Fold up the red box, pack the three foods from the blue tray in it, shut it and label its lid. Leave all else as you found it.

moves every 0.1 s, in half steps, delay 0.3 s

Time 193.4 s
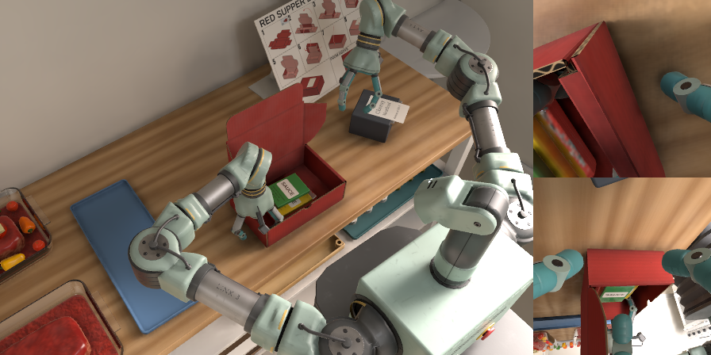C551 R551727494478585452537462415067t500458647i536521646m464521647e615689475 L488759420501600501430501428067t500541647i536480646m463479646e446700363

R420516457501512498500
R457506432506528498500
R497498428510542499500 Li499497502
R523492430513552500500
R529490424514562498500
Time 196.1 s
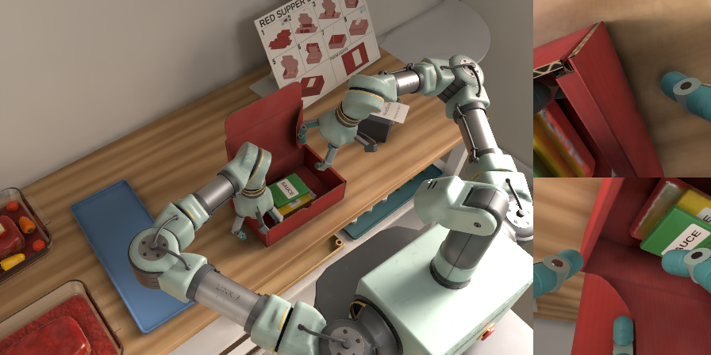C551 R528728455467593518417481447069t500458647i536521646m463523647e607691475 L488759420501600501430501428068t500541647i537479647m464479647e446700363

hold
hold
hold
Rm499501501
hold
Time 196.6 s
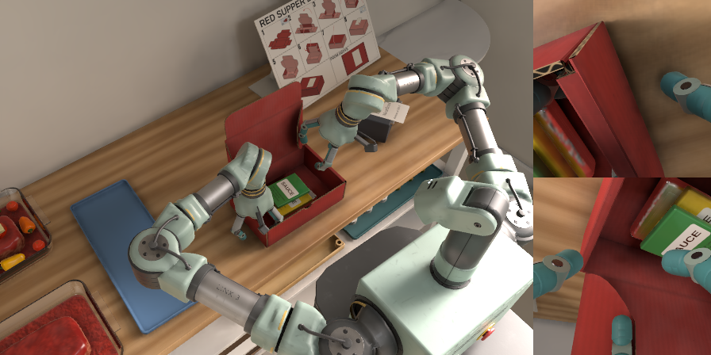C551 R528728455467593518417481447068t500458647i536521646m464521646e607691475 L488759420501600501430501428068t500541647i537479646m464479647e446700363

hold
R505500503500494500500 Li500497502
R525498515499468498500
R547498532499440498500
R561498551498420501500m500501500 Lm500499501
R561500563495412504500 Lm500499501
R550500577492410507500 Lm500499500
R546500582490416507500 Lm500499500
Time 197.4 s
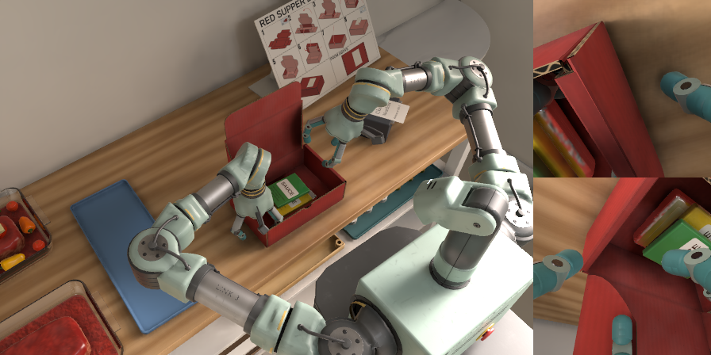C551 R532728457465593511429481432068t500458647i536521646m464521647e613692475 L488759420501600501430501428068t500541647i537479647m464479647e446700363

R566488580492440507500
R585480566m500499500
R571478541
R541486517
hold
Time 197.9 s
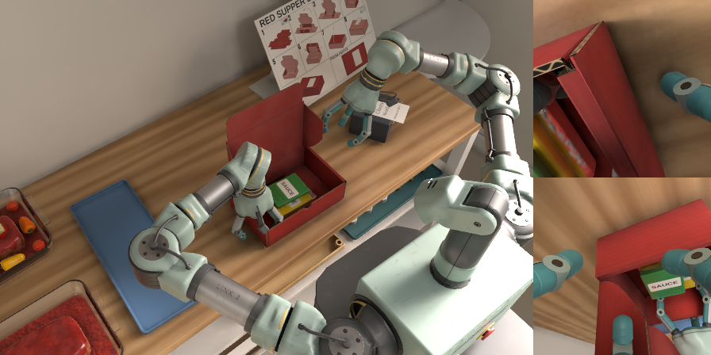C551 R544728472462591485476474407068t500458647i536521646m464522647e631698475 L488759420501600501430501428068t500541647i537479647m464479646e446700363

hold
R498498499 Li501496502
hold
hold
R500498500 Li501496501m501498501
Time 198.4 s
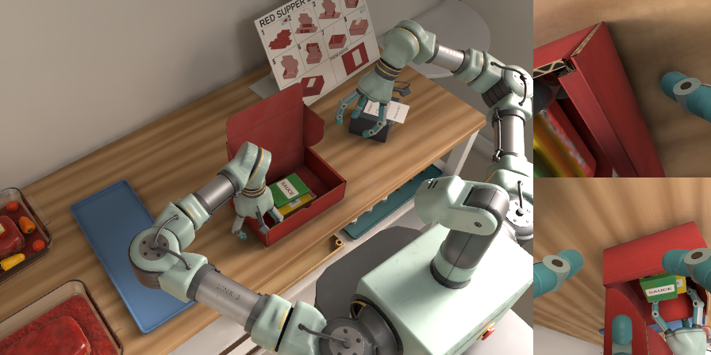C551 R551725476462591484478474406068t500458647i536521646m464521647e638697473 L488759420501600501430501428068t500541647i536479647m463479646e446700363

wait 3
R492450494508504498500t500505500i496497500m505498500 Li501496502
R482404489517508495500t500512500i490494500m511494500
R474364483525510494500t500512500i490494500m511494500 Lm500498502
R470354478527512494500t500501500i499499500m502499500 Li500495502
R468354476527512494500t500508497i490494497m510494496
R460360477527514492500t500503500i497498500m503498500
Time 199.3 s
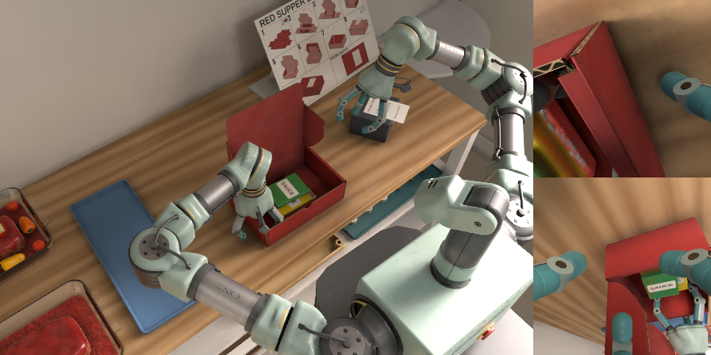C551 R551720476462592487476477406058t500464647i533519646m468519647e636693473 L488759420501600501430501428067t500541647i537480646m464479646e446700363

R440374474527514492500i497498501
R417394473527514492500t500506499i492495498m508495498
R393424470525512494500t500500501i500500501m501500500
R378452468524510495500t500498501m498501501
R369474468520510496500 Lm500499501
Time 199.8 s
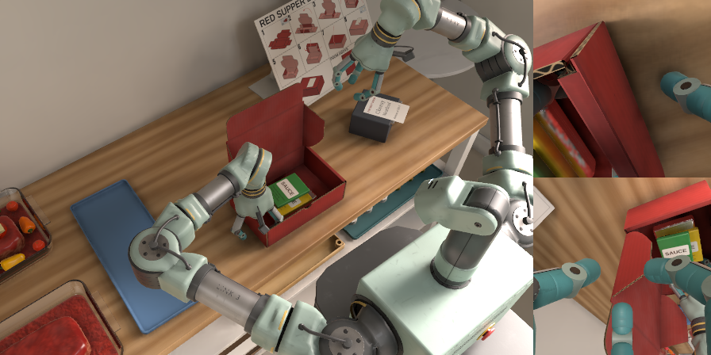C551 R543691473467594509467497406039t500472646i524514646m477514646e624670468 L488758420500600501430501428068t500541647i536479647m464479647e446700363

R366486469520508496500t500499500
R366492469518508497500
R372496470518508497500
R408496478 Lm500499501
Lm500499500
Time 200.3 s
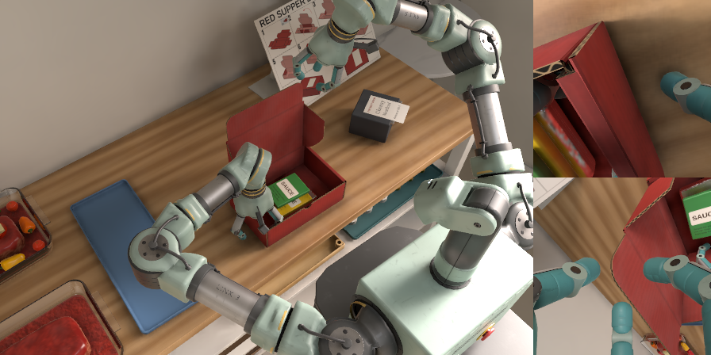C551 R519680467472593526460513409039t500472647i524514647m477513647e598656459 L488758420501600501430501428068t500541647i537479647m464479647e446700363

Lm499499500
Lm499500500
hold
Li500497502
Lm500500501
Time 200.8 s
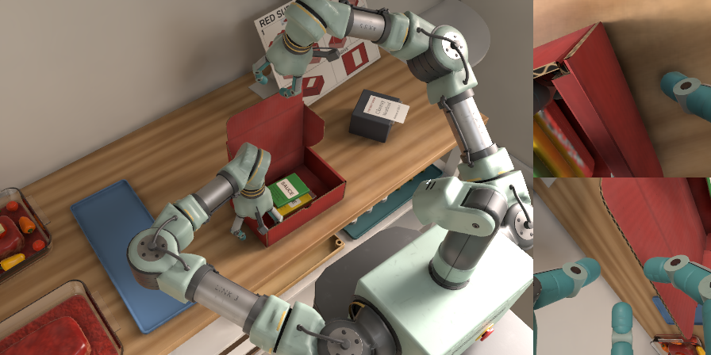C551 R502680463475591534457521412039t500472647i524514647m477514647e581653450 L488759420501600501430502428068t500541647i537478647m464478647e446700363

hold
R502500501 Li501497502
hold
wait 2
R507512494t500504500i496498500m504498500
R511524488t500505500i495497500m505497500
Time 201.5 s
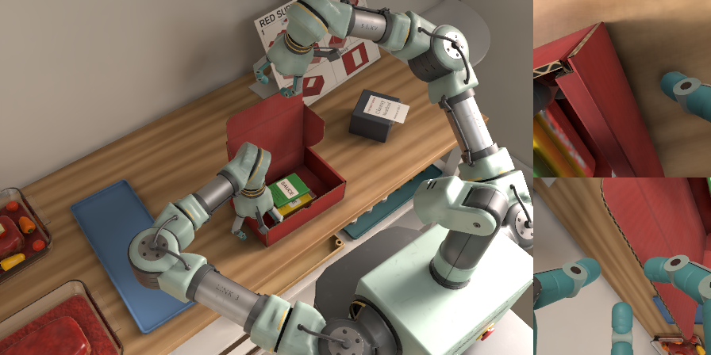C551 R502680464475591534457521412039t500472647i524514647m477514647e581653450 L488759420501600501430501428068t500541647i536479647m464479646e446700363

R514536485t500505500i495497500m505497500
R514540483t500505500i495497500m505497500 Lm500501501
R514540483t500505500i495497500m505497500
R514538483t500505500i495497500m505497500
R514540483t500505500i494497500m506498500
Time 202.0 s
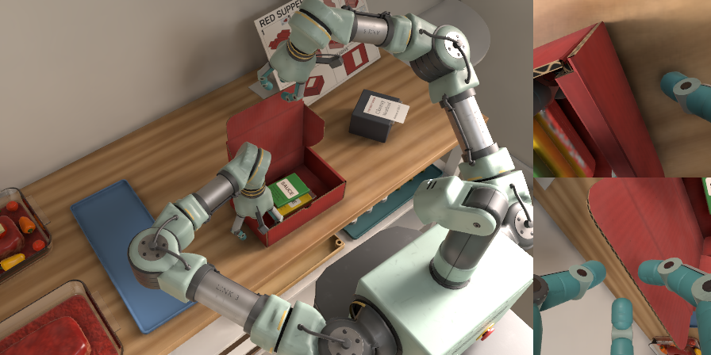C551 R504684462475591534457521412028t500478647i519511647m481511647e583655452 L488759420501600501430501428068t500541647i536479647m464479646e446700363

R514554483t500505500i494497500m506499500
R512566486i494497500m507499500 Li502497501
R509578489494500493500t500506499i494497499
R504572499t500507499i494497499m508499499 Lm502501500
Rt500505500i495497499m506498499 Li503498502
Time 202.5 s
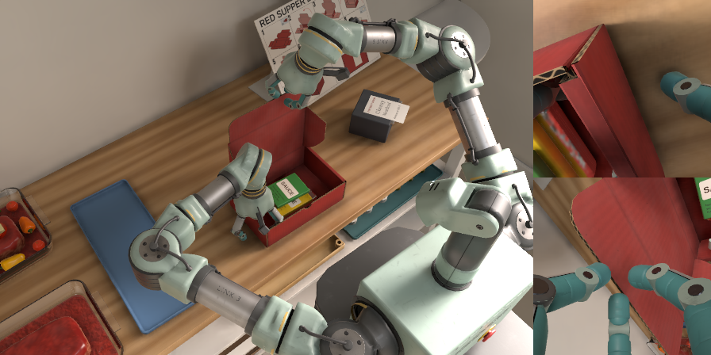C551 R507687458472589537457523413017t500481647i512507647m483506647e586657455 L488758420501600501430501428068t500541647i535478647m462478647e446700363

Rt500504501m505497500
Rt500505500i498498500m505497500
Rt500506500 Li500497502
R502498499502500501500t500504498i495497497m506497497 Lm499500501
R502500499514500511500t500510495i487493492m513493492
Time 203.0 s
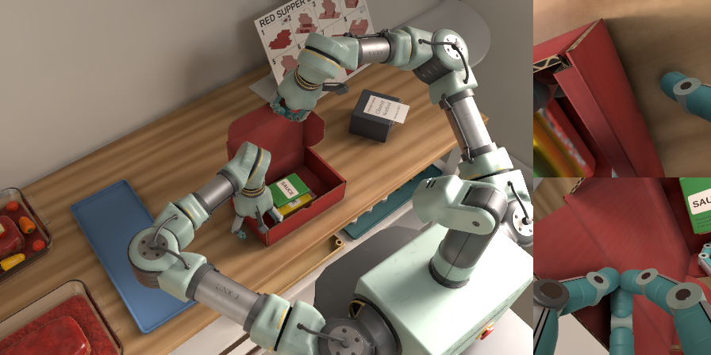C551 R507697457475591534457521412001t500490647i506503647m492504648e586662459 L488759420501600501430501428067t500541647i537479646m465479646e446700363

R503502497527498521500t500505497i493496496m508496496
R503502495536498529500
R505502494541498534500
R503502495541500534500m506496497
R503502495543498533500i494496497
